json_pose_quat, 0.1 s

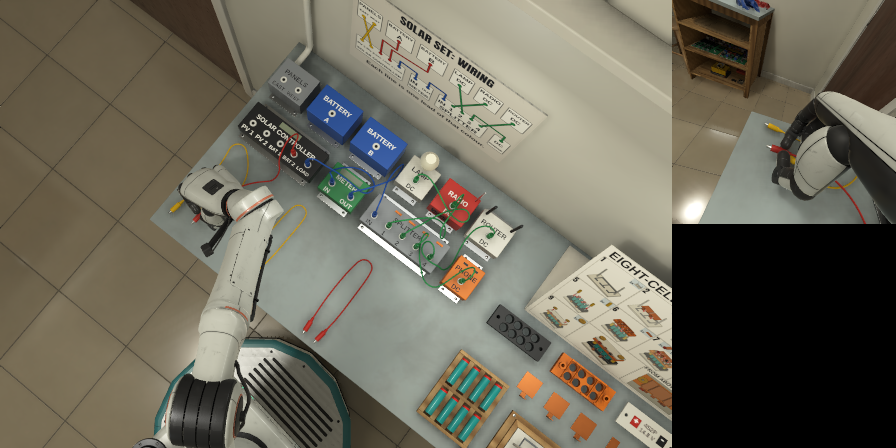R 396 483 31, -27 2 -96, 1 100 2, 0, tips 24 53 154, 26 78 156, 9 63 90, -14 59 80, -31 59 73. Base. Camera 441 90 1404, 12 11 -99, 72 -70 1
{"arm": {"position": [0.396, 0.483, 0.031], "rotation": [0.137, -0.003, -0.990, -0.011], "gripper": 0.000, "thumb": [0.024, 0.053, 0.154], "index": [0.026, 0.078, 0.156], "middle": [0.009, 0.063, 0.090], "ring": [-0.014, 0.059, 0.080], "little": [-0.031, 0.059, 0.073]}, "base": [0.000, 0.000, 0.000]}

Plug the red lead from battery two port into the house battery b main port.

{"arm": {"position": [0.409, 0.471, 0.063], "rotation": [0.067, -0.009, -0.997, -0.022], "thumb": [0.025, 0.060, 0.151], "index": [0.027, 0.071, 0.153], "middle": [0.009, 0.065, 0.089], "ring": [-0.015, 0.060, 0.080], "little": [-0.030, 0.059, 0.072]}}
